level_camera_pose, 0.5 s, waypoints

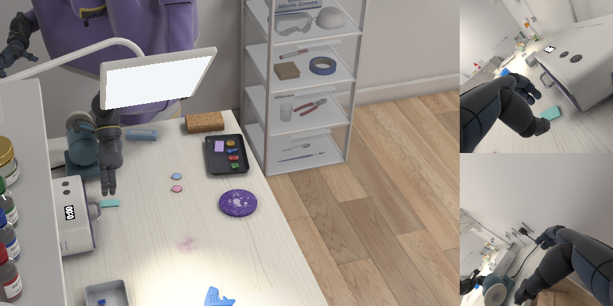R -624 1055 1741, 63 14 -76, -77 19 -60, 83, tips 17 -11 104, 26 92 107, 7 92 107. L -316 1151 1322, -4 99 -15, -28 13 95, 39, tips 16 -13 105, 26 -68 107, 7 -68 107. Camera 1208, 0 62 78, 100 0 0
R344764685563514424423519440083t500500500i500500500m500500500 L421788581496599485472513595039t500500500i500500500m500500500

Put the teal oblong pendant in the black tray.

R344764685563514424422519440083 L422799578501600502466498594040t500501500
